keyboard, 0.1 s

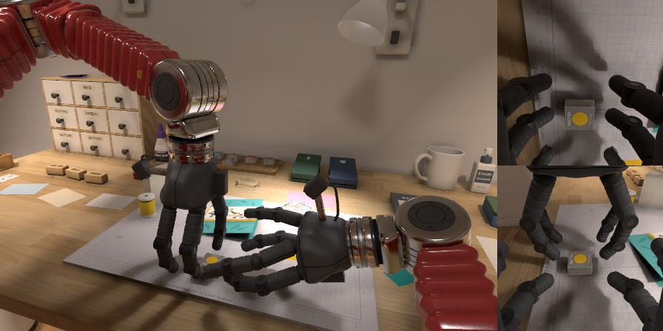R -9 252 361, -91 28 29, 30 0 95, 126, tips 18 -74 147, 18 74 147, -18 35 148, -18 -35 148. L -74 273 381, -1 100 0, 30 0 95, 52, tips 18 34 146, 18 -34 146, -18 -34 146, -18 34 146. Camera 305, 1 33 94, 100 -2 0

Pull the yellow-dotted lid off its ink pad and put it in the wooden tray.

R> a4 f3 w1 L> f1
